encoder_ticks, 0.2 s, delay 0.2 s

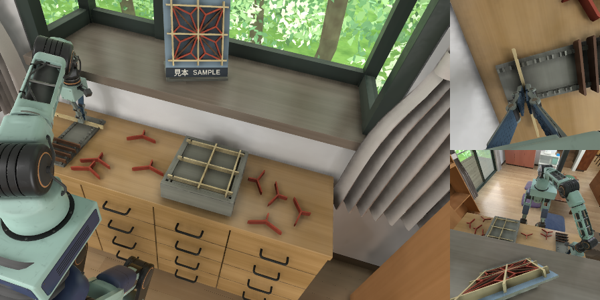R joints -22 76 18 50 -21 56 -51, 606 325 44, 0 0 -100, -100 0 0, 5. Torso joints 285. Base. Camera -269 -451 934, 71 11 -69, 26 -96 12
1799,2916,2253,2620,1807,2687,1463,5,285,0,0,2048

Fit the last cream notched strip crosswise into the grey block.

1801,2901,2254,2631,1808,2690,1464,0,285,0,0,2048
